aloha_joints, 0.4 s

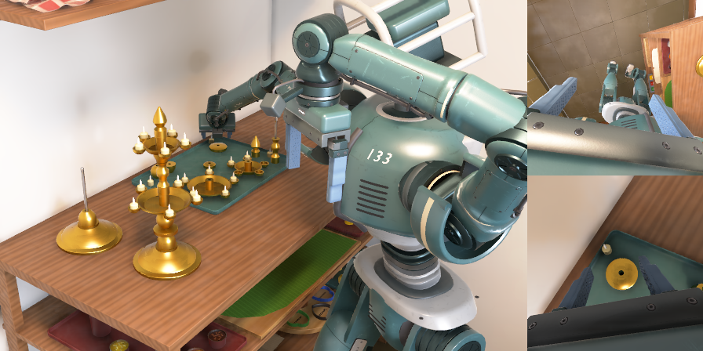R joints 91 102 -142 43 -103 33 81, 15 -923 61, -25 -66 -71, -93 36 0, 69. L joints 154 38 -110 104 -38 102 -118, 316 156 468, 0 0 -100, 0 -100 0, 110. Torso joints 449. Base. Camera 796 927 921, -41 -79 -45, -89 45 2
[2.690, 0.669, -1.918, 1.807, -0.660, 1.772, -2.064, 1.00, 1.584, 1.779, -2.472, 0.754, -1.804, 0.581, 1.415, 0.63, 0.449, 0.000, 0.000, 0.000]

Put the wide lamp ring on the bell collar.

[2.690, 0.669, -1.918, 1.806, -0.660, 1.772, -2.064, 1.00, 1.250, 1.638, -2.567, 0.694, -1.371, 0.408, 1.390, 0.63, 0.449, 0.000, 0.000, 0.000]
